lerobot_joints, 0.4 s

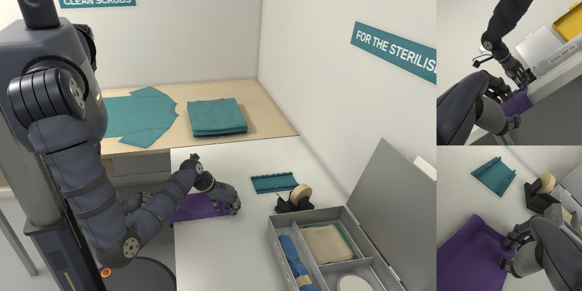R joints 9 24 -48 102 -9 -70 61, 451 -114 869, 0 0 -100, 99 -12 0, 23, tips 15 28 125, 21 66 125, 4 66 125, -13 66 122, -28 68 109. L joints -8 8 -88 69 -107 -81 121, 223 -73 860, 80 -20 -56, -55 13 -83, 34, tips 15 -22 124, 21 -71 126, 4 -72 125, -12 -72 122, -28 -74 109. Torso joints 880. Base. Camera 236 -794 1611, 23 80 -56, 96 -28 -1
{"right_j1.pos": 9.5, "right_j2.pos": 23.7, "right_j3.pos": -47.9, "right_j4.pos": 102.2, "right_j5.pos": -8.8, "right_j6.pos": -70.4, "right_j7.pos": 61.1, "right_grip.pos": 24, "right_thumb_x.pos": 15.1, "right_thumb_y.pos": 27.9, "right_thumb_z.pos": 124.6, "right_index_x.pos": 20.9, "right_index_y.pos": 65.5, "right_index_z.pos": 125.3, "right_middle_x.pos": 3.9, "right_middle_y.pos": 65.7, "right_middle_z.pos": 124.9, "right_ring_x.pos": -12.6, "right_ring_y.pos": 66.1, "right_ring_z.pos": 121.7, "right_little_x.pos": -27.8, "right_little_y.pos": 67.7, "right_little_z.pos": 109.2, "left_j1.pos": -7.8, "left_j2.pos": 8.4, "left_j3.pos": -87.8, "left_j4.pos": 68.7, "left_j5.pos": -106.9, "left_j6.pos": -81.2, "left_j7.pos": 120.7, "left_grip.pos": 35, "left_thumb_x.pos": 15.1, "left_thumb_y.pos": -22.3, "left_thumb_z.pos": 124.1, "left_index_x.pos": 20.9, "left_index_y.pos": -71.0, "left_index_z.pos": 125.6, "left_middle_x.pos": 3.9, "left_middle_y.pos": -71.6, "left_middle_z.pos": 125.3, "left_ring_x.pos": -12.4, "left_ring_y.pos": -71.9, "left_ring_z.pos": 121.9, "left_little_x.pos": -27.6, "left_little_y.pos": -73.6, "left_little_z.pos": 108.9, "t1.pos": 880.1, "forward.pos": 0.0, "left.pos": 0.0, "turn_left.pos": 0.0}

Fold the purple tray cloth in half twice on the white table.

{"right_j1.pos": 8.5, "right_j2.pos": 24.1, "right_j3.pos": -48.0, "right_j4.pos": 103.4, "right_j5.pos": -9.5, "right_j6.pos": -70.7, "right_j7.pos": 61.4, "right_grip.pos": 23, "right_thumb_x.pos": 15.2, "right_thumb_y.pos": 27.8, "right_thumb_z.pos": 123.8, "right_index_x.pos": 20.9, "right_index_y.pos": 65.7, "right_index_z.pos": 125.3, "right_middle_x.pos": 3.9, "right_middle_y.pos": 65.8, "right_middle_z.pos": 124.9, "right_ring_x.pos": -12.7, "right_ring_y.pos": 66.0, "right_ring_z.pos": 121.7, "right_little_x.pos": -27.8, "right_little_y.pos": 68.2, "right_little_z.pos": 109.1, "left_j1.pos": -7.8, "left_j2.pos": 8.4, "left_j3.pos": -87.8, "left_j4.pos": 68.7, "left_j5.pos": -106.9, "left_j6.pos": -81.2, "left_j7.pos": 120.7, "left_grip.pos": 35, "left_thumb_x.pos": 15.0, "left_thumb_y.pos": -22.4, "left_thumb_z.pos": 124.1, "left_index_x.pos": 20.8, "left_index_y.pos": -71.0, "left_index_z.pos": 125.6, "left_middle_x.pos": 3.8, "left_middle_y.pos": -71.6, "left_middle_z.pos": 125.8, "left_ring_x.pos": -12.3, "left_ring_y.pos": -72.0, "left_ring_z.pos": 121.9, "left_little_x.pos": -27.4, "left_little_y.pos": -73.4, "left_little_z.pos": 108.8, "t1.pos": 880.1, "forward.pos": 0.0, "left.pos": 0.0, "turn_left.pos": 0.0}
